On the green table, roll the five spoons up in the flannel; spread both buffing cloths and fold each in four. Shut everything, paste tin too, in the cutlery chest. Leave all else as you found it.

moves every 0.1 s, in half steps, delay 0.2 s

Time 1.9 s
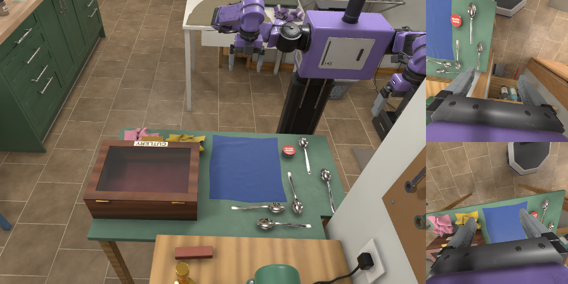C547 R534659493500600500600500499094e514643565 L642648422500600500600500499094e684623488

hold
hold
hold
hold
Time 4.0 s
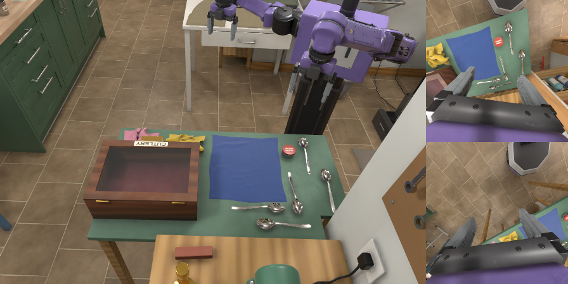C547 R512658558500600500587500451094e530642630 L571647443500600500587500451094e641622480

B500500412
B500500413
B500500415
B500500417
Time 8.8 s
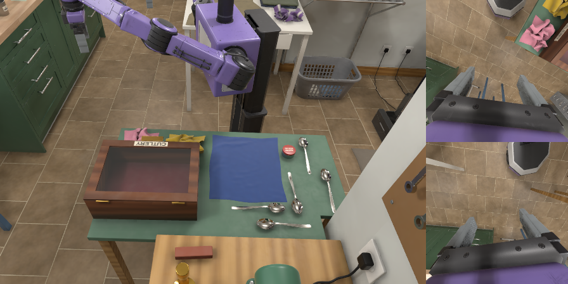C547 R422658623500600500529500404094e485642663 L386646500500600500529500404094e461621476

R501498497 B500500550
L503498498 B500500557
B500500563
R500500496 B500500568
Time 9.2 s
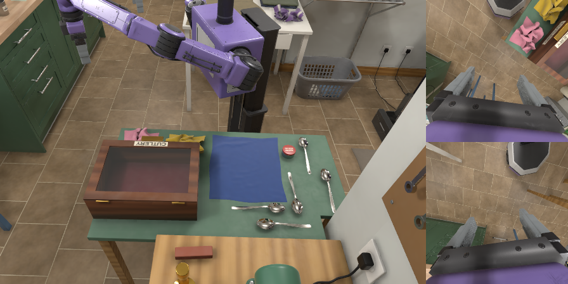C547 R411657608500600500542500409094e467642656 L392646480500600500542500409094e470621467

B500500573
B500500577
L503500498 B500500581
B500500583
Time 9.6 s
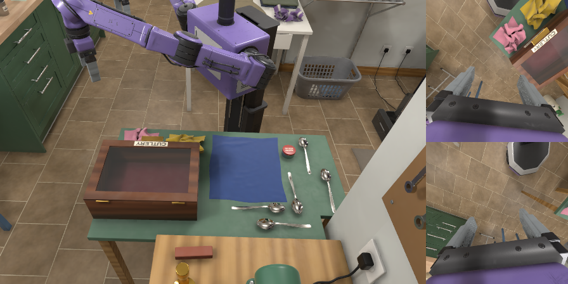C547 R399658582500600500560500420094e444642641 L407646453500600500560500420094e486621457

B499500585
B500500587
B500500588
B500500587
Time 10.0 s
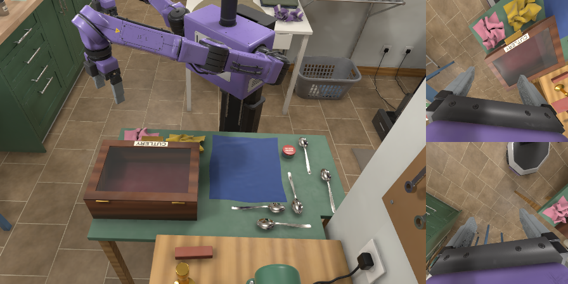C547 R392658549500600500577500437094e421642618 L431647427500600500577500437094e507621449

B500500586
B500500584
B500500582
B500500578
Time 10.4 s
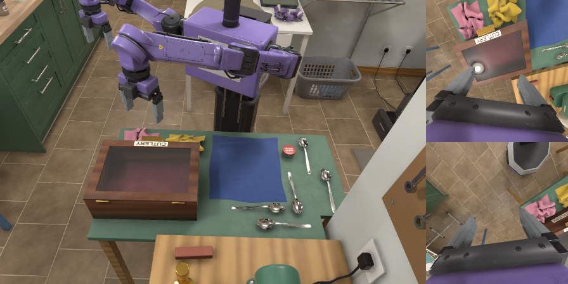C547 R393658516500600500591500458094e404642589 L462647406500600500591500458094e529621447

B500500574
B500500569
B500500564
L498498501 B500500557
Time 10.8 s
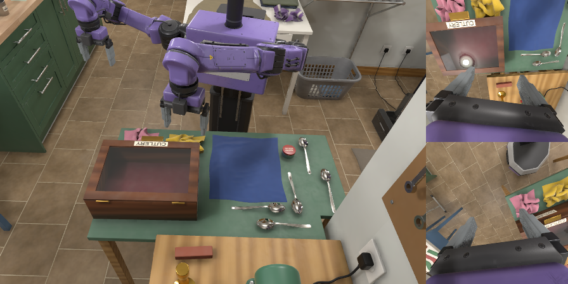C547 R401658487500600500598500479094e396642562 L491647396500600500598500478094e549621450

B500500551
B500500544
L497500502 B500500537
R498500501 B500500529
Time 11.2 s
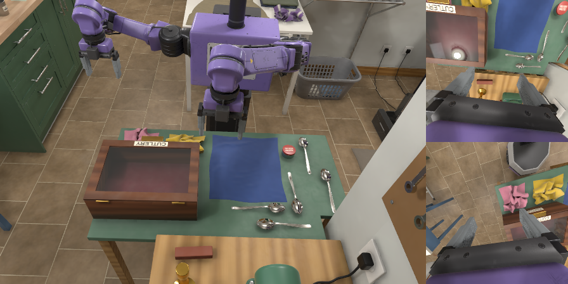C547 R410657469500600500600500494094e394642542 L513646392500600500600500494094e561621454

B500500521
B500500513
R498500504 L498500501
hold
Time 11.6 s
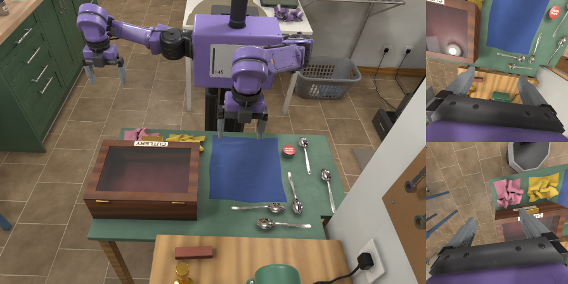C547 R414658461500600500600500500094e394642533 L523647392500600500600500500094e566621457

hold
hold
hold
L502502499
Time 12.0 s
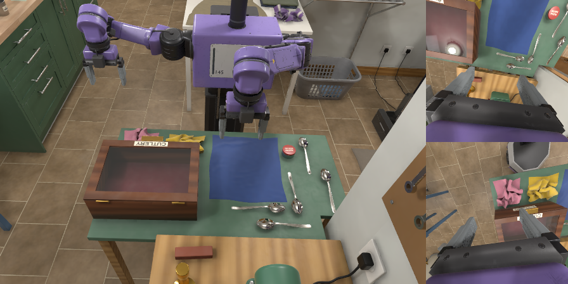C547 R414658462500600500600500501094e394642533 L523647392500600500600500500094e566621457

L504508500500506500500
L509518499500512500494
L515532498500522500500
L519546497500530500495
L524556497500538500500
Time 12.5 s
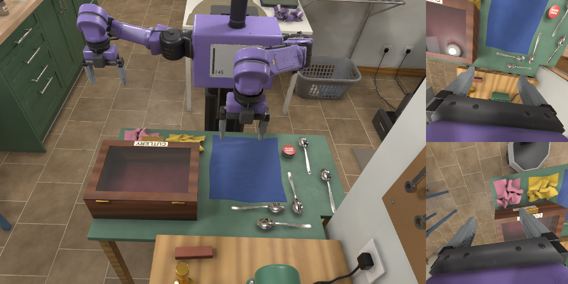C547 R414658462500600500600500500094e394642533 L523648392500600500600500497088e570622456

L526560496500540500496
L526562496500542500500
L526562496500542500495e551538479
L526562496500542500500e550544482
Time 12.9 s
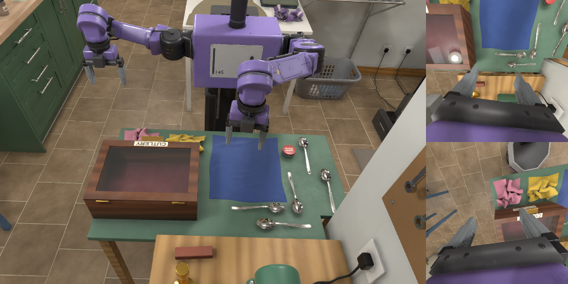C547 R414658462500600500600500500094e394642533 L527657391500600500597500477079e580625452

L527564494500542500495
L527564494500542500500
L528564496500542500496
L527562497500542500500
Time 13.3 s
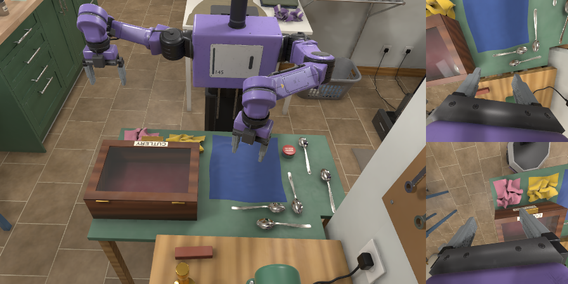C547 R414658462500600500600500500094e394642533 L531667390500600500590500455069e587632450

L527562497500542500495
L526562496501542502500e531548492
L527564494500542500496e529550493
L527564494500542500500e527552494
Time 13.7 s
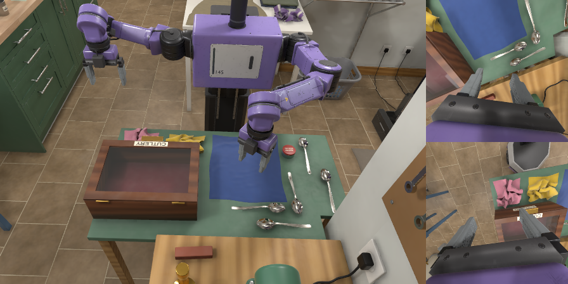C547 R414658462500600500600500500094e394642533 L535677389500600500577500436060e593638449

L526564496500542500495
L527564494500542500500
L526564496500542500496
L527564494500542500500
